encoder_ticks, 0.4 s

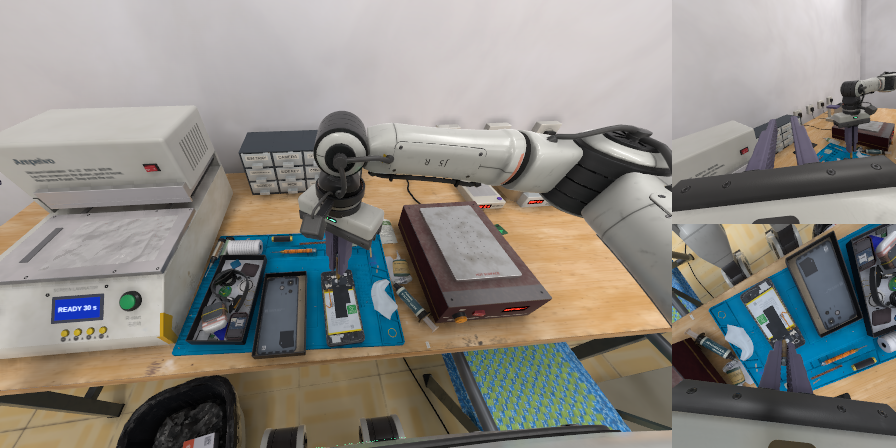R joints 90 20 -86 103 -90 94 -61, 407 -34 95, 0 0 -100, 59 80 0, 9. L joints 57 129 -70 126 30 47 -114, 377 345 355, 73 -68 1, -68 -73 0, 24. Torso joints 260. Base. Head -5 46. Camera 150 -7 481, 69 -6 -72, -9 -100 0
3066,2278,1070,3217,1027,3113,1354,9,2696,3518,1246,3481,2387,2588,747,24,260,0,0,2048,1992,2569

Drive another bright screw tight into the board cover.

3075,2273,1060,3213,1034,3108,815,0,2696,3519,1248,3481,2387,2588,749,24,259,0,0,2048,1992,2568
